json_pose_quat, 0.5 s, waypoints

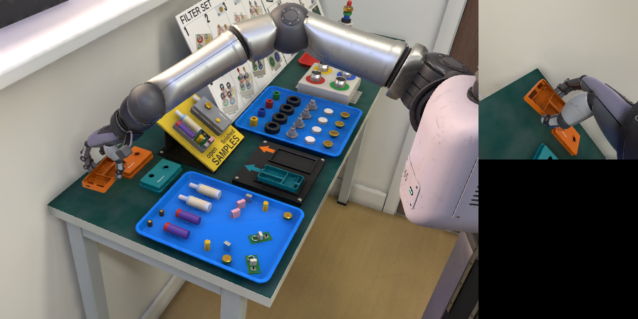R 675 -126 69, 2 -1 -100, 97 -26 2, 46, tips 12 9 104, 20 67 105, 5 68 105, -8 35 47. Base. Camera 378 635 697, 3 -80 -60, -100 -8 6
{"arm": {"position": [0.675, -0.126, 0.069], "rotation": [0.008, 0.794, 0.608, 0.005], "gripper": 0.046, "thumb": [0.012, 0.009, 0.104], "index": [0.020, 0.067, 0.105], "middle": [0.005, 0.068, 0.105], "ring": [-0.008, 0.035, 0.047]}, "base": [0.000, 0.000, 0.000]}

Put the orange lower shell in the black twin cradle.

{"arm": {"position": [0.525, -0.169, 0.091], "rotation": [0.004, 0.605, 0.796, 0.007], "gripper": 0.031, "thumb": [0.013, 0.017, 0.104], "index": [0.019, 0.063, 0.105], "middle": [0.005, 0.063, 0.104]}}
